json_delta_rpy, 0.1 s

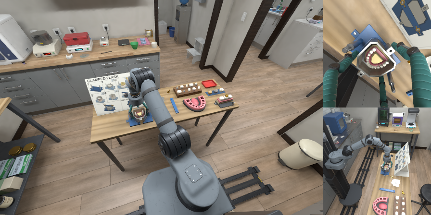R 646 144 55, -1 0 -100, 100 1 -1, 112. Base. Camera 15 147 819, 63 -19 -75, -28 -96 0

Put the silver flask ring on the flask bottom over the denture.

{"arm": {"position": {"x": 0.1, "y": 0.0, "z": -0.8}, "grip": 0.81}}
